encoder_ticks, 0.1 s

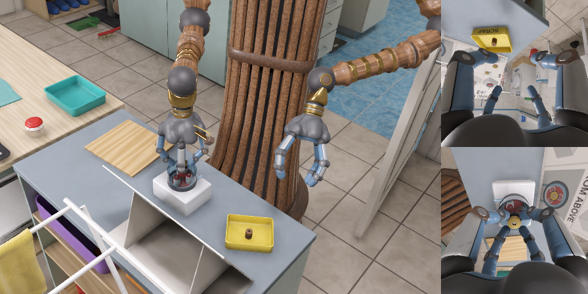R joints -2 15 -13 85 3 -99 86, 641 -119 157, 1 0 -100, 33 -94 0, 37, tips 0 -28 179, 28 0 178, 0 28 179, -28 0 179. L joints 75 50 -128 111 -1 -58 32, 620 223 190, 65 -3 -76, -59 62 -52, 99, tips 0 59 179, 60 0 179, 0 -60 179, -59 0 178. Torso joints 656. Camera 1584 241 1069, -74 -19 -64, -29 95 5
2022,2220,1902,3015,2084,919,3025,37,0,-28,179,28,0,178,0,28,179,-28,0,179,2906,2611,587,3315,2040,1386,2413,99,0,59,179,60,0,179,0,-60,179,-59,0,178,656

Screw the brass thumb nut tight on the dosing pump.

2052,2222,1867,3016,2094,919,2753,36,0,-27,178,28,0,178,0,28,179,-28,0,179,2906,2611,587,3315,2039,1386,2413,99,0,59,179,60,0,179,0,-60,179,-59,0,178,655
